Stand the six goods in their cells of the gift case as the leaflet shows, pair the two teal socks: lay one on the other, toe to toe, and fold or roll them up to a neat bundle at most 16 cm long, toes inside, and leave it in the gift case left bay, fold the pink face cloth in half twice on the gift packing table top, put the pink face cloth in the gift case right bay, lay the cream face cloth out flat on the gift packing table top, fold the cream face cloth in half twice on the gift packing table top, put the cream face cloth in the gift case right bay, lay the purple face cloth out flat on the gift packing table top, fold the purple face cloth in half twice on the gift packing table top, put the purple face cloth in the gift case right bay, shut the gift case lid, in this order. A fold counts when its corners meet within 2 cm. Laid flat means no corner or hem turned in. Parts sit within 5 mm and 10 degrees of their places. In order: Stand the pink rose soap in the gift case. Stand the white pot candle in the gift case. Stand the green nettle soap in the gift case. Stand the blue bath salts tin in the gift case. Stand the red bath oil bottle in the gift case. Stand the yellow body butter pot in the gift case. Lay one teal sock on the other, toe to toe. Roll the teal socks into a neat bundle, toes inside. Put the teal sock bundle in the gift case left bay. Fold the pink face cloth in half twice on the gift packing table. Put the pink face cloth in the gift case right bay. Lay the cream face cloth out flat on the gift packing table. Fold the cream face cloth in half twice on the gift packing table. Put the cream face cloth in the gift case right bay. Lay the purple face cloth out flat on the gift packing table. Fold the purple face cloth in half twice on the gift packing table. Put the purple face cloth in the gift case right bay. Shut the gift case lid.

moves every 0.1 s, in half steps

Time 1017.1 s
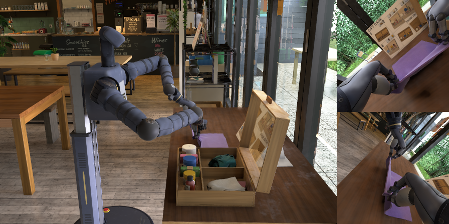C517 R534663672505598521521478595001t516537626i524552626m505553626r490543556l478542551e478619579 L531658726516599498402516513000t515461625i524451625m507449626r490457556l478459551e483582803

R478518499494498501500 L477522501501498506500
R474520498494496501500 L475526503501498506500
R471520500494496501500 L473528502503498507500
R469520499493498503500 L471528500502498509500
R469520499493498503500 L471526500500498508500e505506497
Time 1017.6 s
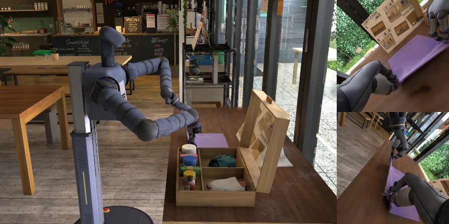C517 R527668672503599516518484597001t516537626i524552626m505553626r490543556l478542551e477620578 L523665726510599499401510511000t515461625i524451625m507449626r490457556l478459551e485586803

R469522499491496502500 L471526502500500508500
R467522501491496502500e499494496 L471526502502500509500
R465520500492498500500 L470526504502500509500e497526505
R465518500492498500500 L470526504500500508500e492534510
R467518501491496502500 L470526504500500508500e494526507
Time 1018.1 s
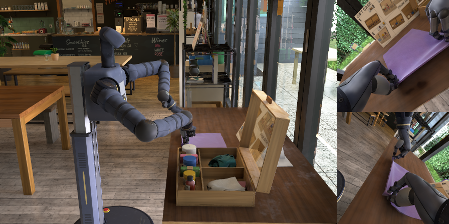C517 R519673672502600509515491598001t516537626i524552626m505553626r490543556l478542551e476620577 L516672726503600499401503510000t515461625i524451625m507449626r490457556l478459551e485591803

R469520501491496502500 L473526502502500509500e502516500
R471520502489496502500 L475528503502500509500
R477518501489498502500 L481524502501500506500
R484514500489498502500 L485520503501500506500
R487510501 L491514504
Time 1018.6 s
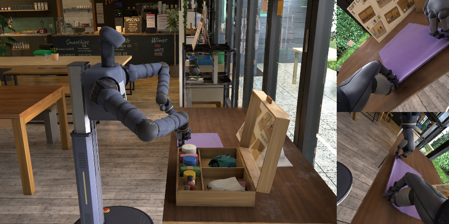C517 R513678672500600500513500599001t516537626i524552626m505553626r490543556l478542551e477620578 L510678726497600500401497510000t515461625i524451625m507449626r490457556l478459551e485595803

R492506500496498501500 L495510503502502502500
hold
R498502498498500500500 L498502502
hold
hold
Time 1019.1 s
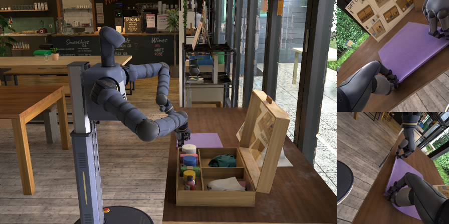C517 R513678673500600499512501599001t516537626i524552626m505553625r490543556l478542551e477620578 L510678726497600500401497511000t515461625i524451625m507449626r490457556l478459551e485595803

R497500495 L493500503500500502500m498510494
R496500491498500502500t500516493i499494497m500496497r500499502l500499501 L491500502499500504500t501486494i498504498m499503496r500501502l500501501
R496498489496500501500t499499497i500508500m501509499r500499504l500499503 L491500502501500504500t500504498i500490500m500490499r500501503l501501503
R498498491t499487499i500516500m501517500r500497507l501497506 L493498503t500516500i499481501m501482500r500502508l501502507
R498498491496500499500t499484499i500517499m501518500r500498508l501498507 L493498503502500502500t499519500i500481499m500481500r500501505l500501505
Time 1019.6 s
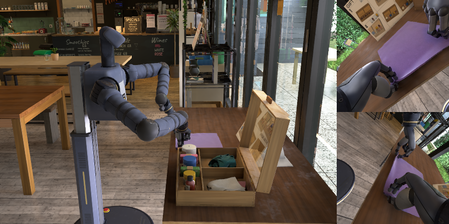C517 R512678671500600497512503599017t515532624i524563626m506564625r490541561l479539555e477619578 L508678726495600500401495510016t516468624i524438626m507436625r490459561l479461555e485595803

R497496493t499484500i499514498 L491498502t499516501i499485499m500487501l500501503
R497496495498500502500t500493500i500506499m500504500 L492496500499500504500t500506500i499494499m500495500r500500502l500500502
R497496495498500502500t500499500l500500501 L494496501t500501500i499499500
R499496496 L494498501502500502500m500501500r500500502
R499496496498500500500i500499500 L494498501502500502500r500500502l500500502
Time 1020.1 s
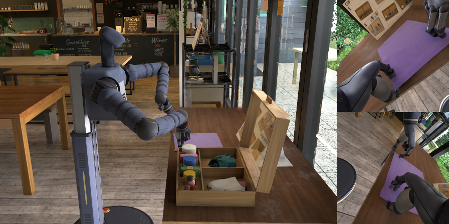C517 R512677669499600495512505599035t515522624i524572625m506572625r490540566l479539559e477618577 L506677727492600501401492510035t515478624i523429625m507428625r490459565l479461558e484594803

R499496496 L496496499
R498496498498500502500 L498496500500500502500
hold
hold
hold
R500492498 L498494500
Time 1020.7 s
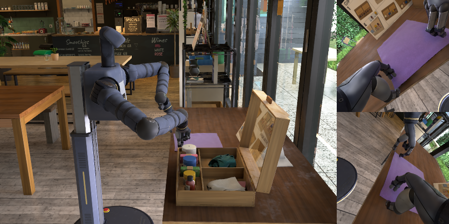C517 R512676669499600493512507599034t515522624i524572625m506572625r490540566l479539559e477618577 L506677727491600501401491510034t515478624i523429625m507429625r490459566l478461560e484594804

R500484500 L498484500
R500472500e502494500 L500472500e497476503
R498466500e503482497 L500464500
R498462500 L500462500
R500464500 L500466500
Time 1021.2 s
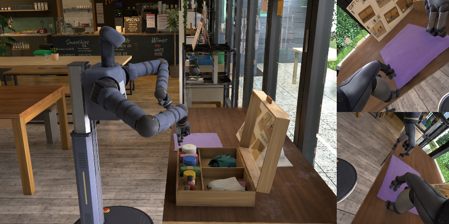C517 R512669668499600494512507599034t515522624i524572625m506572625r490540566l479539559e478614576 L506669727492600501401491510034t515478624i523429625m507429625r490459566l478461560e483589805

R500474500 L500474500
R500484500 L500484500
R500494500 L500492500
hold
R500500500
hold
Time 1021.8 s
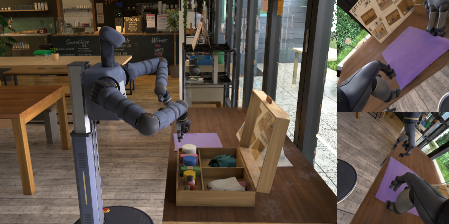C517 R512665668499600493512507599034t515522624i524572625m506572625r490540566l479539559e478612576 L506665727491600501401491510034t515478624i523429625m507429625r490459566l478461560e482587805

hold
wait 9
R500500500500504498500
R498500500500510498500
R496502501500516500500
R498504502502522498500
